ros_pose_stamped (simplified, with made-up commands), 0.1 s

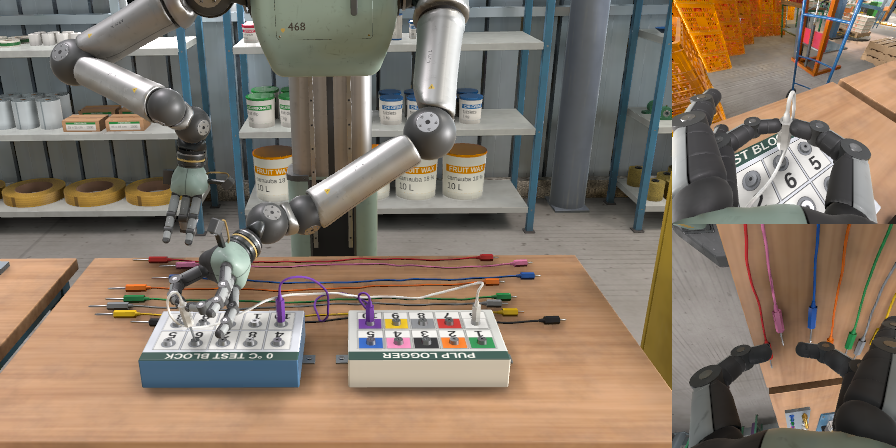R 192 -310 94, 10 -11 -99, 100 1 10, 24, tips 0 -22 129, 23 102 129, 0 20 130, -23 102 129. L 606 -219 132, 81 -50 -30, -53 -85 -1, 7, tips 0 15 129, 23 -76 145, 0 -10 131, -23 -76 145. Base. Camera 1563 67 671, -92 -3 -38, -3 100 -2
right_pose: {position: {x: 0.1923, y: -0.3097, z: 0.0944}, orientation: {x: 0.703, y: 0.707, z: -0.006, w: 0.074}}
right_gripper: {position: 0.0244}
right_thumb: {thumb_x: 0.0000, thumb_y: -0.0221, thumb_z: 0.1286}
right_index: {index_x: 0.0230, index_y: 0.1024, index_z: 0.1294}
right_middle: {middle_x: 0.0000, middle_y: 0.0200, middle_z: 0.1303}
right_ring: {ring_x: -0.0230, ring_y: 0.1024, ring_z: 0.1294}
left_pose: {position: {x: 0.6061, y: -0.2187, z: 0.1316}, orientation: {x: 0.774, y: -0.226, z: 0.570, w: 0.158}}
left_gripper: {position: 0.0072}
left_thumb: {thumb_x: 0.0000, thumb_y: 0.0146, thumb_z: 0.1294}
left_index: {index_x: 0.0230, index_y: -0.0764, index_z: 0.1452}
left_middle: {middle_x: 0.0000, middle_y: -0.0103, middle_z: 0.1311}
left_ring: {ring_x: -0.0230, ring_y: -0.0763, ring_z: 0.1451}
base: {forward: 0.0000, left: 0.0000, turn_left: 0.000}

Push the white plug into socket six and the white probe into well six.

right_pose: {position: {x: 0.1924, y: -0.3096, z: 0.0943}, orientation: {x: 0.703, y: 0.707, z: -0.006, w: 0.074}}
right_thumb: {thumb_x: 0.0000, thumb_y: -0.0228, thumb_z: 0.1286}
right_index: {index_x: 0.0230, index_y: 0.1020, index_z: 0.1298}
right_middle: {middle_x: 0.0000, middle_y: 0.0201, middle_z: 0.1302}
right_ring: {ring_x: -0.0230, ring_y: 0.1020, ring_z: 0.1298}
left_pose: {position: {x: 0.5933, y: -0.2092, z: 0.1237}, orientation: {x: 0.803, y: -0.239, z: 0.527, w: 0.140}}
left_gripper: {position: 0.0000}
left_thumb: {thumb_x: 0.0000, thumb_y: 0.0002, thumb_z: 0.1199}
left_index: {index_x: 0.0230, index_y: -0.0769, index_z: 0.1451}
left_middle: {middle_x: 0.0000, middle_y: 0.0137, middle_z: 0.1125}
left_ring: {ring_x: -0.0230, ring_y: -0.0768, ring_z: 0.1451}
base: {forward: 0.0001, left: 0.0000, turn_left: 0.000}
